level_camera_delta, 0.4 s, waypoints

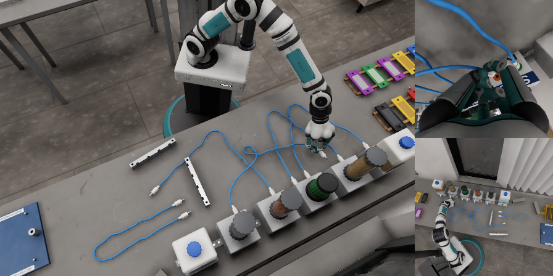R 454 1044 449, 21 87 -45, 37 -50 -78, 24, tips 0 25 105, 10 -3 144, -15 -19 78, 4 -9 124, -9 -2 144. Base. Camera 1097, 0 90 43, 100 0 0

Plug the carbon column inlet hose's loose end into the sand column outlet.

R510501477500500500507t500503495i487501492m503502515r508492485l513501492 B500500500
